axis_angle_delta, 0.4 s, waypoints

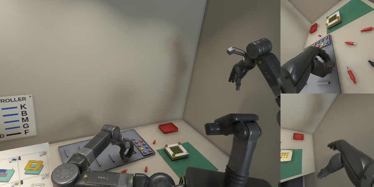R 545 -85 1293, 0 0 -100, 100 -1 0, 96, tips 15 -12 123, 21 106 124, 4 106 125, -13 107 122, -28 104 102. L 418 403 839, 0 0 -100, -81 58 0, 22, tips 15 -28 124, 24 -66 125, 6 -65 125, -10 -40 66, -21 -39 60. Base. Camera -459 280 1599, 92 8 -39, 14 -99 10

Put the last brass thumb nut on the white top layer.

right position: 0.0 0.0 0.0
left position: 0.0 0.1 -2.0; rotation: 0.84 0.55 0.00 0.3; gripper: 2.2; thumb: 0.0 0.1 0.0; index: 0.0 0.0 0.0; middle: 0.1 0.0 0.0; ring: 0.0 0.0 0.0; little: 0.0 0.0 0.0
base: 0.0 0.0 0.0
